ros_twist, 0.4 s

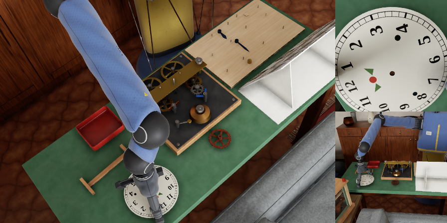R 969 -476 846, -5 1 -100, -99 12 5, 152, tips 0 -95 175, 15 95 176, -15 95 176. Camera 1396 -490 1929, -52 13 -84, 39 91 -10

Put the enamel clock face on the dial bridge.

twist: {linear: {x: 0.002, y: 0.000, z: 0.019}, angular: {x: 0.00, y: 0.00, z: 0.00}}
gripper: {position: 0.152}
thumb: {thumb_x: 0.000, thumb_y: 0.000, thumb_z: 0.000}
index: {index_x: 0.000, index_y: 0.000, index_z: 0.000}
middle: {middle_x: 0.000, middle_y: 0.000, middle_z: 0.000}
